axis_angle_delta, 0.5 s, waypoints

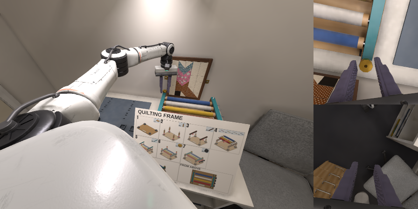R 320 -361 323, 0 0 -100, 61 79 0, 34. L 570 487 161, 0 0 -100, -83 56 0, 37. Base. Head 49 40. Camera 126 64 552, 50 58 -64, 75 -66 0

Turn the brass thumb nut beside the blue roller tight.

right position: 0.1 -0.1 0.0; rotation: -0.19 -0.90 -0.39 0.2
left position: 0.1 0.0 0.2; rotation: -0.01 0.32 -0.95 0.4; gripper: 0.0
base: 0.0 0.0 0.0
